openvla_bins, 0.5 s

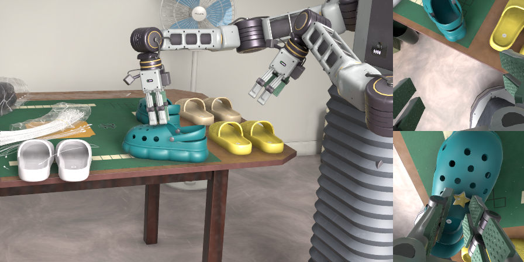R -112 -42 1813, 14 96 24, 15 -26 95, 26. L 185 -99 1680, -50 74 44, 42 -24 88, 112. Camera 585, 6 -96 -28

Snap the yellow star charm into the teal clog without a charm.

129 134 131 129 128 128 3 128 128 128 128 128 128 255
